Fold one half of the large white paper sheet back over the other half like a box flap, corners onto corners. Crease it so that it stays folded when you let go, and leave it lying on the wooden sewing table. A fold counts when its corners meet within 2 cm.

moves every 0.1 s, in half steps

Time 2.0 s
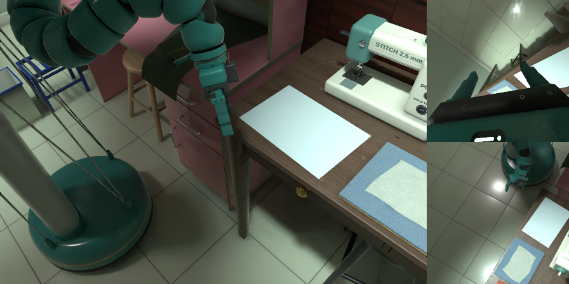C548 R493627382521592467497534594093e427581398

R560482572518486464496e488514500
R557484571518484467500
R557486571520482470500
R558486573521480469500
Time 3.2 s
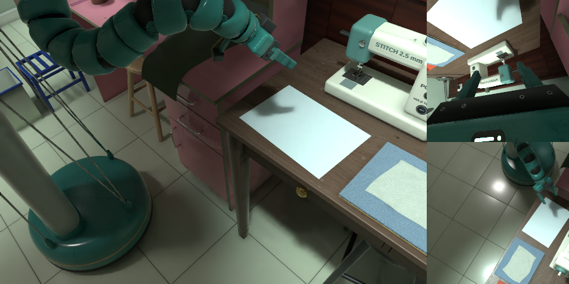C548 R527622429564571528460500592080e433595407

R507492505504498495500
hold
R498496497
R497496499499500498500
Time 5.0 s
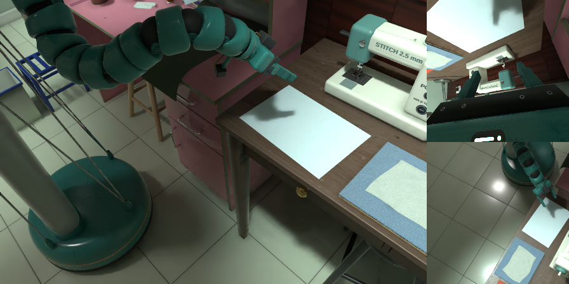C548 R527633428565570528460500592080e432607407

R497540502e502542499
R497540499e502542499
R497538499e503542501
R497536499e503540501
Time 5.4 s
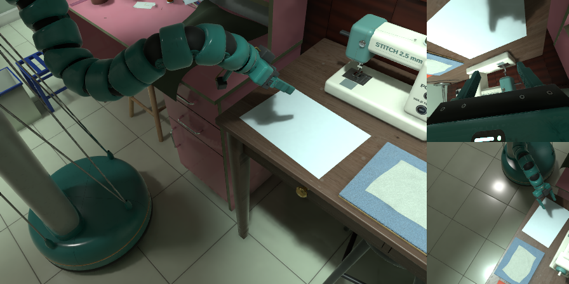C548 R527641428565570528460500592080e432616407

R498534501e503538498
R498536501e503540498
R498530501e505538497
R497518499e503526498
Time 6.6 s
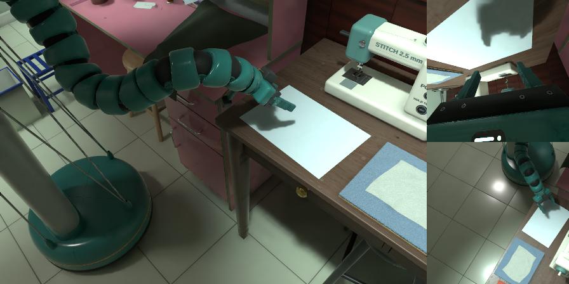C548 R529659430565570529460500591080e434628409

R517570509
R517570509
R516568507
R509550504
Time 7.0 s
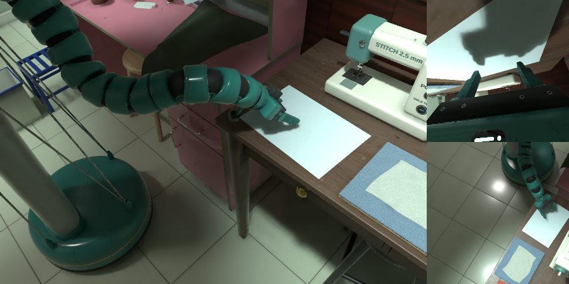C548 R534674431565570529459500591080e436634414

R501532502
R497512499
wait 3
R498502501
R498504501
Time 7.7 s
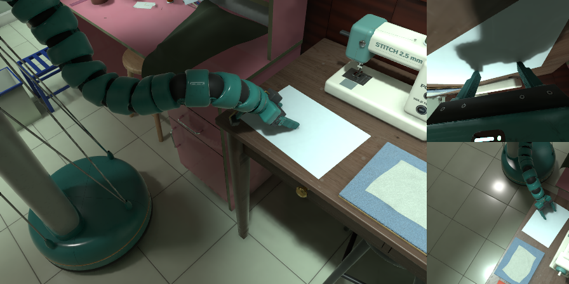C548 R534676431566570529460500592080e436636416

hold
hold
R494506497499516503500
R490506494499532503500
R488504495498538501500
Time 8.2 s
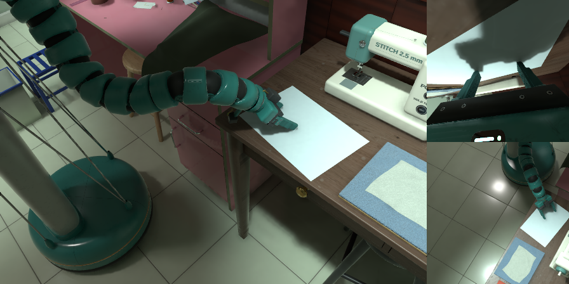C548 R533676431568570521470500595080e433637417

R491504496500540500500
R494504494500540500500
R497504495500540500500
R497504495499540503500
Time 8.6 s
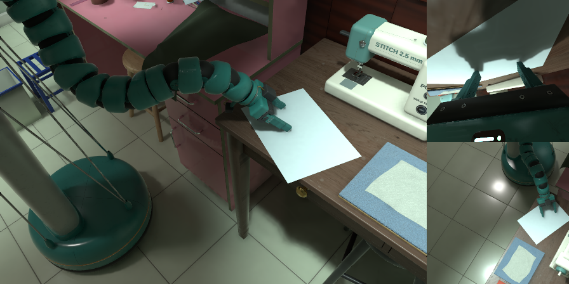C548 R532676430572570504495500600080e431639422

R498504492499540503500
R499504491501540502500
R500504493500540500500
R500504493498540501500
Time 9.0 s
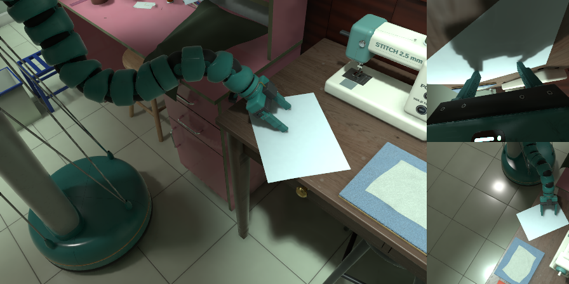C548 R533676429569570482526499596080e434640431

R502504492499542503500
R505504493501542502500
R506504494500538500500
R502504496500524500500
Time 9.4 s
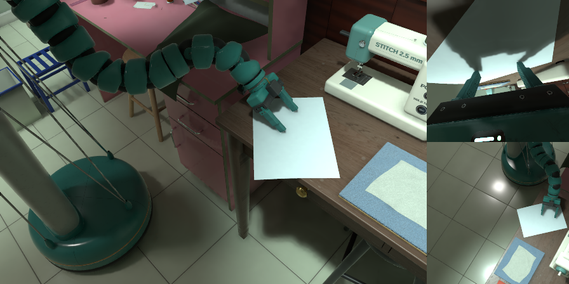C548 R534676427561570463552500585080e440639442

hold
hold
R494504497501510502500
R493504495501520502500
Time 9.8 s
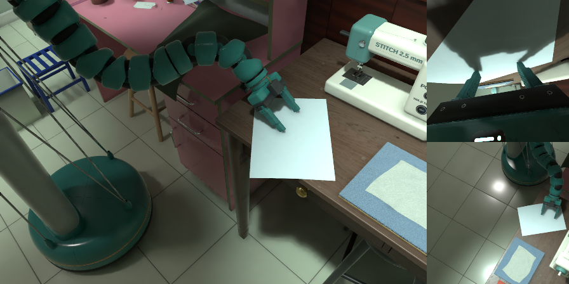C548 R534676427559570459558500582080e442638445

R495504496500526500500
R496504498500524500500
R497504499501516502500
hold
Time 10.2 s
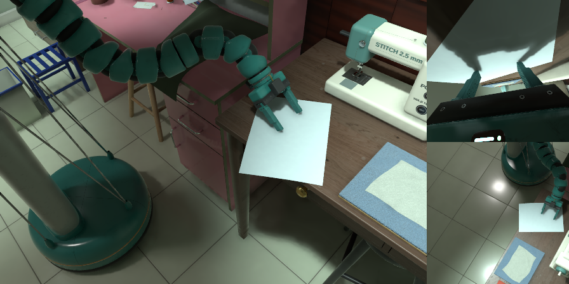C548 R534676426552570451569500572080e446637450

hold
R495504499
R494498497502500499497
R493470488512496493496
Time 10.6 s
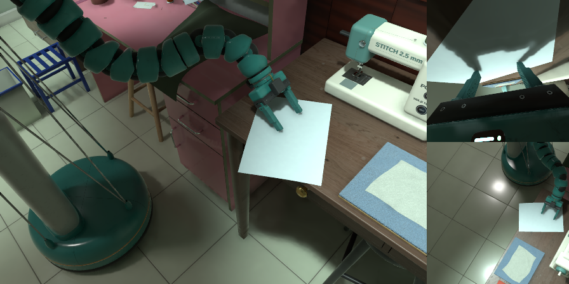C548 R534676426551570451570500572080e446637450

R490442475522494485500
R488438459527492480500
R487452445529492479492
R485466435532492479500
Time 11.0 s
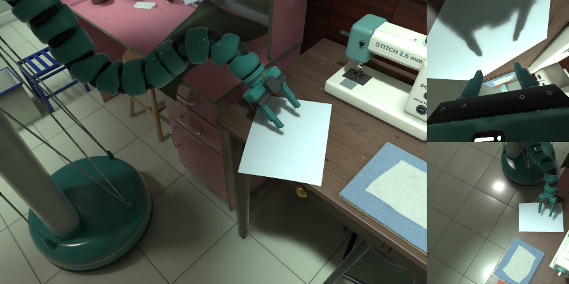C548 R532665419563570467564477573068e439636435

R482474429532490479494
R481476428531490478500
R480482426530490476497
R480488426530492476500
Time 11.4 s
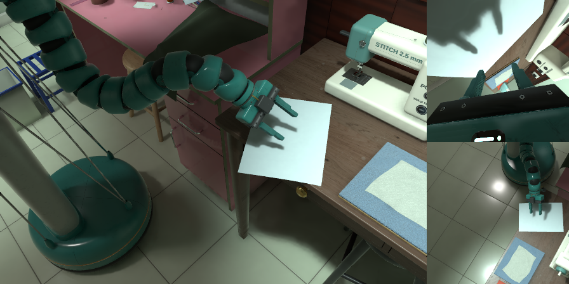C548 R529661406573566485555455570059e428638418

R478494430531492478497
R478496434531490478500
R477498432531490478497
R477504432531492478500
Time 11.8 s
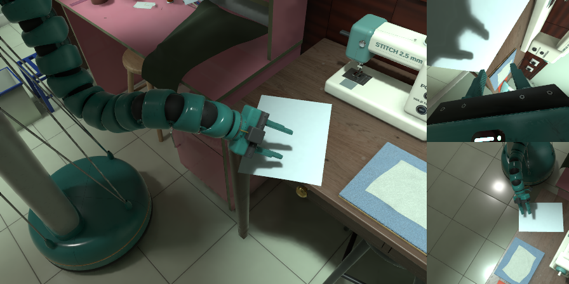C548 R525660389585553506540430559053e420641405

R477508440531492478497
R479514447529492479500
R483514454529492479500
R486526464526492481500
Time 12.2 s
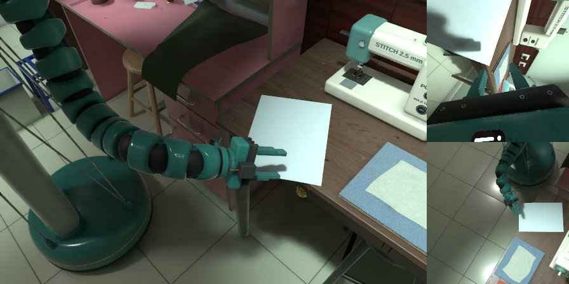C548 R521662378591538520526414545050e417645396

R488540475522494483500
R491546484520494486500
R497544495516494488500
R500546507513496490500
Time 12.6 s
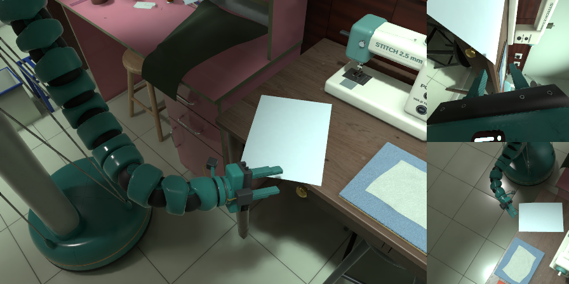C548 R520672373593520530511405529050e419646389

R504534523509498495500
R508518537503498498500
R510510550
R514502552
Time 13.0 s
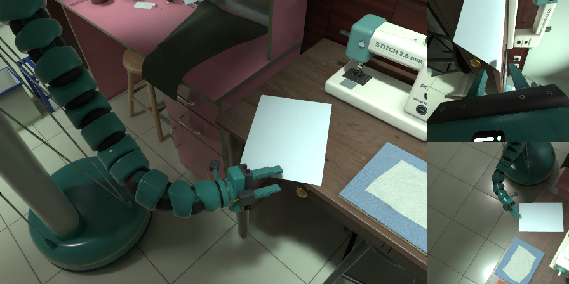C548 R521677378593515532507403525050e420648392

R510498538
R505496516
hold
hold
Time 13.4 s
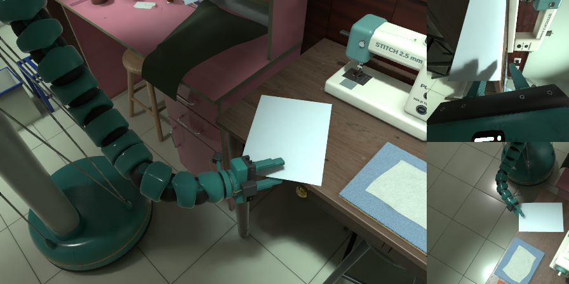C548 R523678384593515532507403525050e421650396

hold
hold
R498500501
R499500503
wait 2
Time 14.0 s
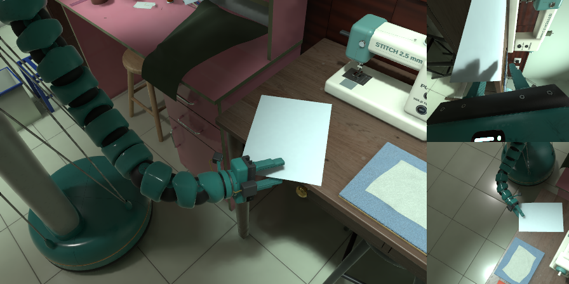C548 R523678384593515532507403525050e421650396

R500498500500500500460
R500498500500500500460
R498498501500500500460
hold
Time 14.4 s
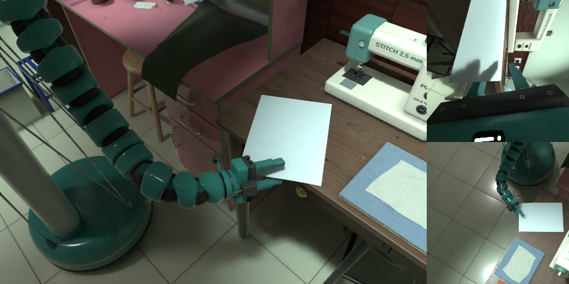C548 R523678384593515532507403525042e421650396

hold
R498498501500500500469
hold
hold
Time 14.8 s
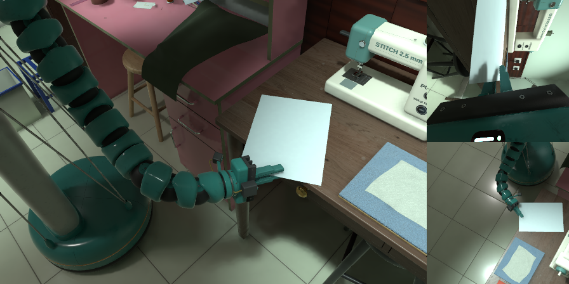C548 R523678384593516532507403525009e421650396

hold
hold
hold
R498492501490500503500
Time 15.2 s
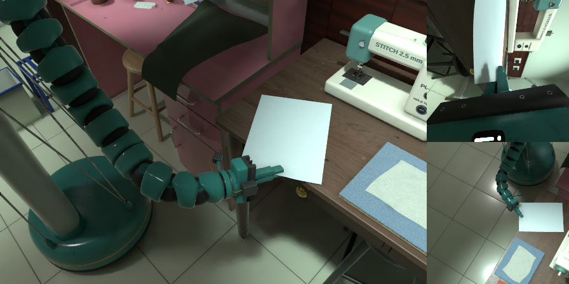C548 R523678384593515532507403525002e421650396

R499482503476500507500
R501474506467500510500
R501468506462500510500
R502466508462500510500e501490522
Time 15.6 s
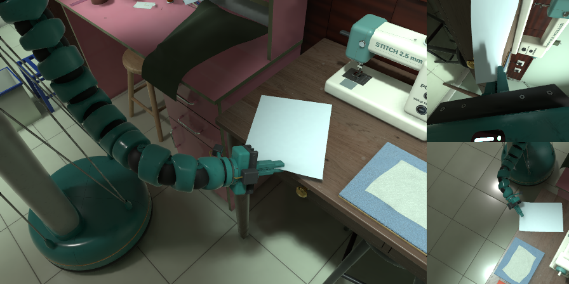C548 R523673385592529527514412545002e419649400

R503468510464500509500e503488521
R504468511464500509500e506486518
R504468514463498512500
R505468516463498512500
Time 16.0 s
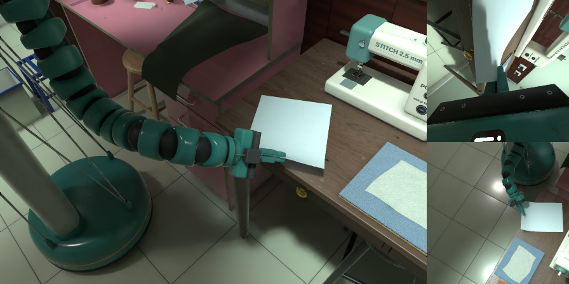C548 R524666387588544516522432570002e419646404

R506470518464500509500
R504474519464500509500
R505470520464500509500
R507472519463500512500
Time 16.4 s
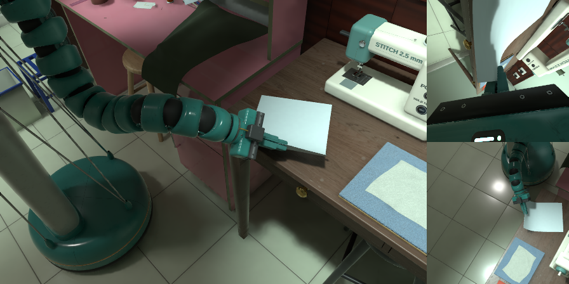C548 R525661390585553505526451584002e420643408

R508470521463500512500
R507474519462500510500
R506474522464500509500
R506478522465500511500
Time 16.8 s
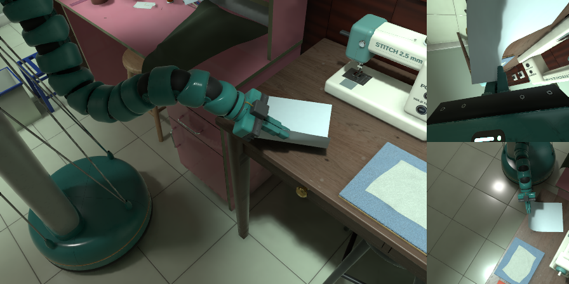C548 R527655396580559487529481594002e424638412

R507480524463500512500
R507480524463500512500
R506480527463500512500
R506484527463500512500
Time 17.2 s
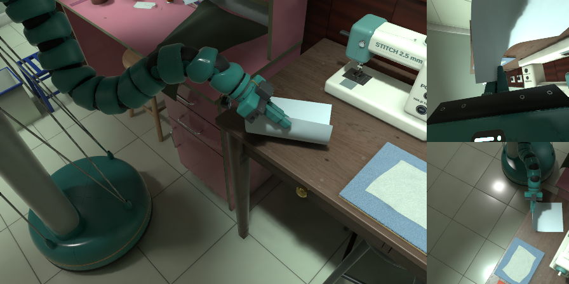C548 R528652400575560473529507595002e428635418

R507486528462500510500
R507488528462500510500
R506490531465500511500
R506492534465500511500
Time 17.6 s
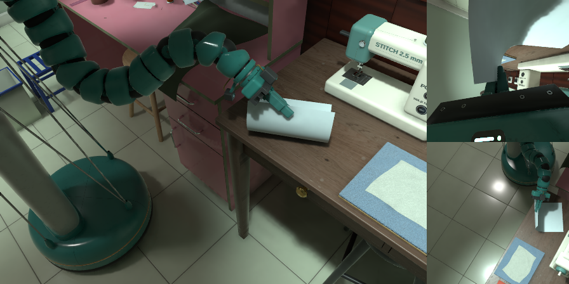C548 R530650407570556455527538589002e433633426

R507494533463500512500
R509498536463500512500
R510500541463502512500
R511508551465500511500
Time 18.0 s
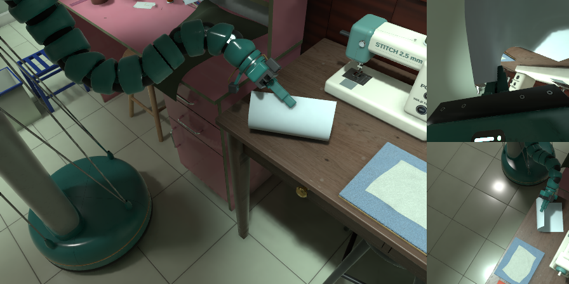C548 R533650416566547441523562575002e438632436

R513518555467500510500
R516530567474500508500
R518542575484502505500
R514536561492500502500
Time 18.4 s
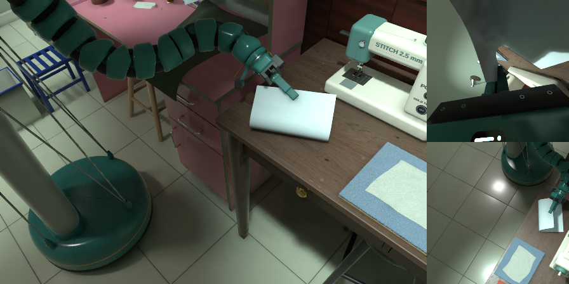C548 R537657429563539433520575563002e443635454

R505516532
R498504508501500502500
hold
hold
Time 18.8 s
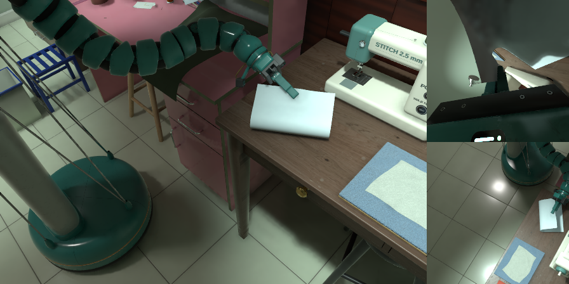C548 R538658431563540433519576563002e444635458

hold
hold
R496498498
hold
hold
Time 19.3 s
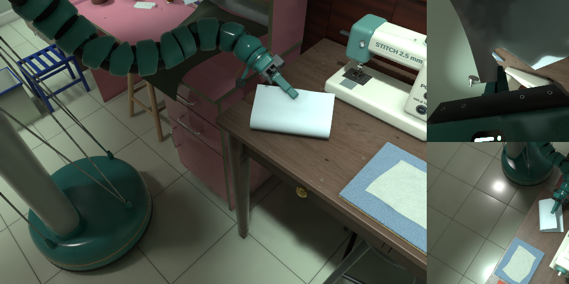C548 R538659431563540433519575563002e444635458

R498502504502500499500
R505522520513498495500
R509544536527496491514
R509546539535498489500
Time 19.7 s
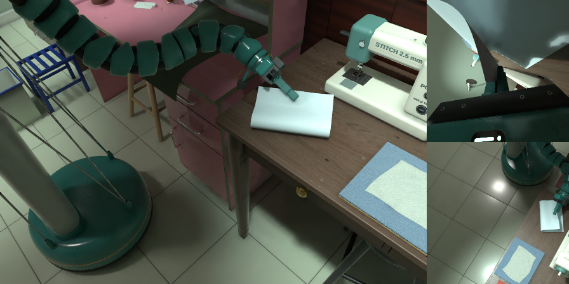C548 R539664435565544438521568570002e444637459

R506534531537498488530
R506522527535498489500
R505514520534500492540
R505512520535502493524
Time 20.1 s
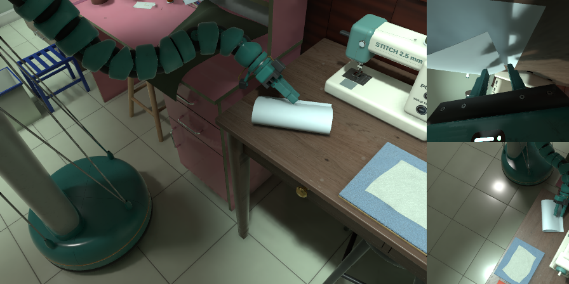C548 R541670442569555453525543587044e443639457

R505512520536502495500
R505512520537502497500
R505510520539500496500
R503508517538500494500
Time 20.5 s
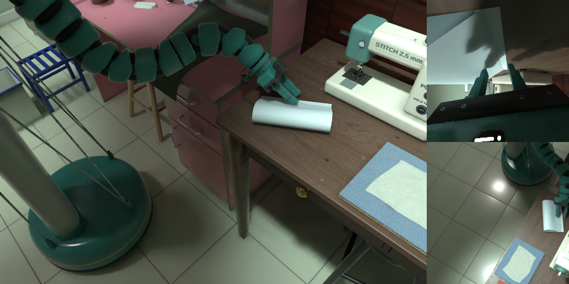C548 R542673445570563466528520594044e443639454

R502508511538500494500
R501508506535500493500
R499510503531500494486
R498508501519500496500
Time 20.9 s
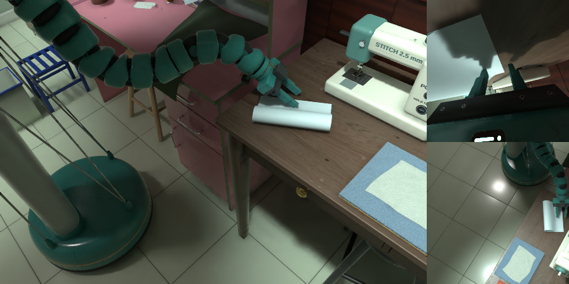C548 R543675447572567483529493596044e442640449

R497506499508498498471
R495504496
R493502488500500500476
R493502483
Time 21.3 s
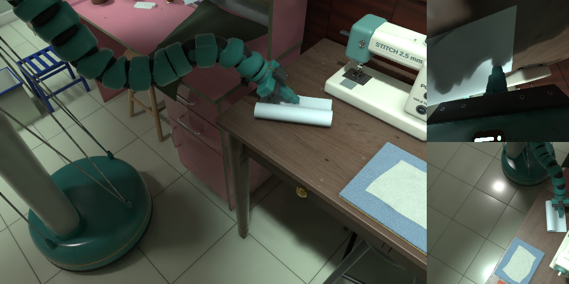C548 R542676446573567485528491596000e440641447

R493502483
R492502482
R492502482
hold
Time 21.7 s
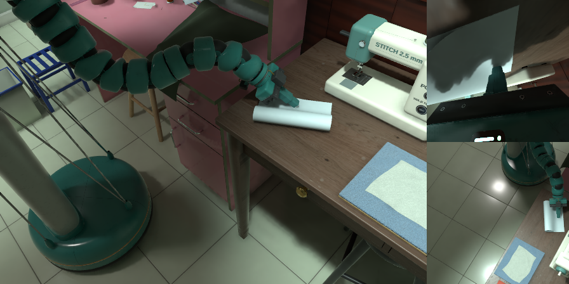C548 R541676442573566485528491596000e439641444

hold
R496502498
hold
R496504498497500502500
R496504498484500505500
R497504499474500508526
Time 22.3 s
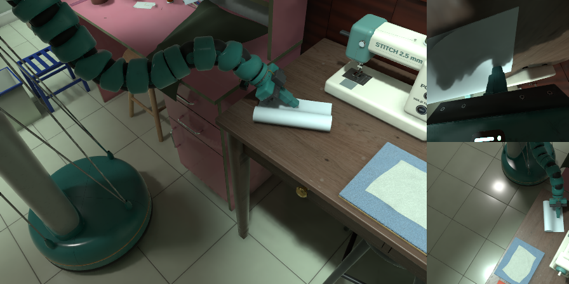C548 R541676442573566483527495596000e440641445

R497504499474500508500
R496504498482502508540
R493504488491502508540
R491504480501500509540
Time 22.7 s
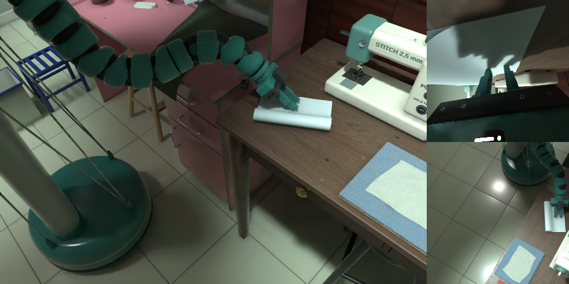C548 R541676441569567473528509596036e442640448

R488506472504500511540
R489506469504502511540
R490506471504502511530
R491508473505500509500
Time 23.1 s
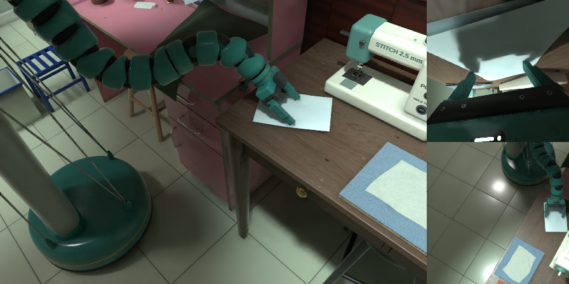C548 R539675435565572476528507596105e443638443

R491508468503500510500
R488506468503500510500
R490506475502500508500
R493506488502502503500
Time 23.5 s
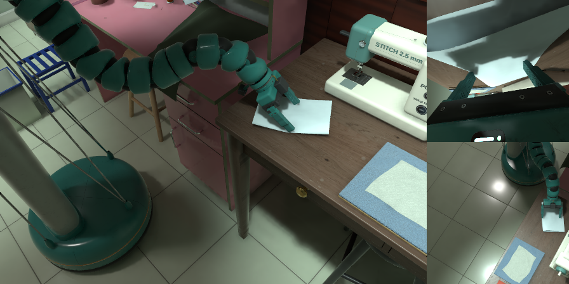C548 R538676430562576480527503596105e443636438

R497506495503502501500
R498506497503500501500
R498506497503500501500
R496506498503500501500
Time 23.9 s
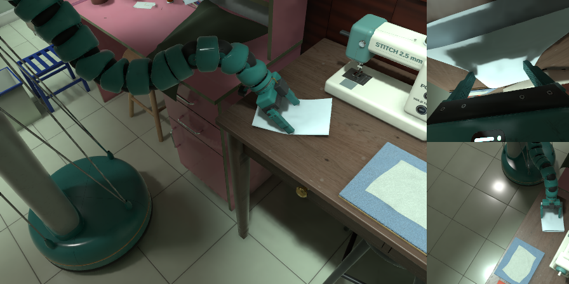C548 R538676430562576482528499596105e443637437

R496502498506500499500
R495498496511500498490
R494500485509500499490
R490502475504500500490
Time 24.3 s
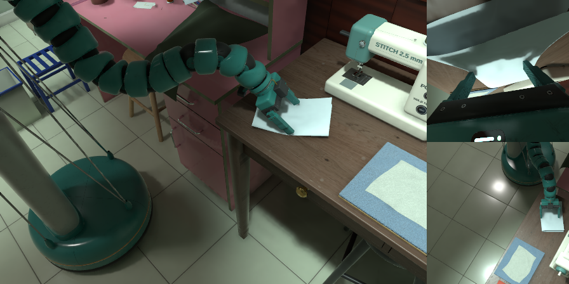C548 R537676428563576486527495596104e442637434

R492504482
R494504494503500501490
R497504499503502501490
R497504499503502501490
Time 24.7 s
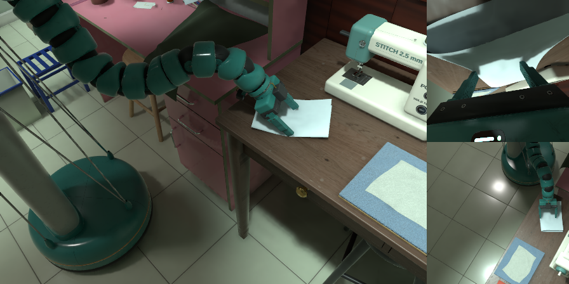C548 R537676425563576486528495596084e441637433

R499502503503500501493
hold
hold
R498506504497500502500
R498506504489500504500
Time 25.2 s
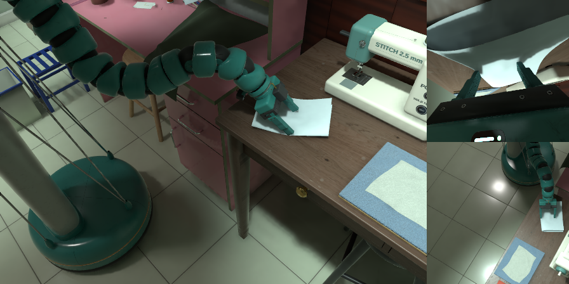C548 R537676425563576484528496596077e441637433

R499500505479500508500
R501494506474500508490
R505496516478500506490
R504500523486500504460
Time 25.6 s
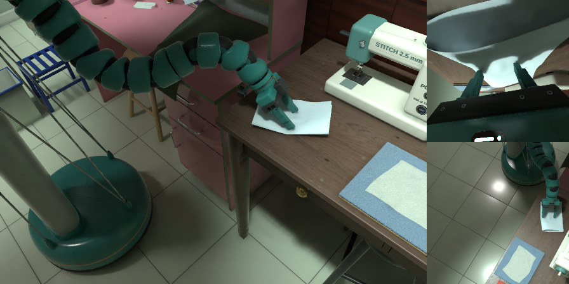C548 R537675427559576473528512595066e444635439

R505504529493500504460
R505504529497502502460
R504504528497506502490
R504502528496514500494
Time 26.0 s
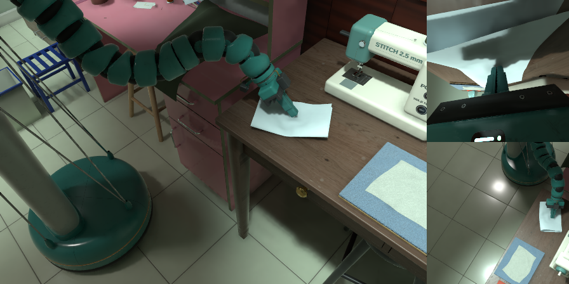C548 R539676432558576470529516595001e447635445

R500500521498524501500
R496502509498534501500
R494504501498540501500
R494504501500540500500
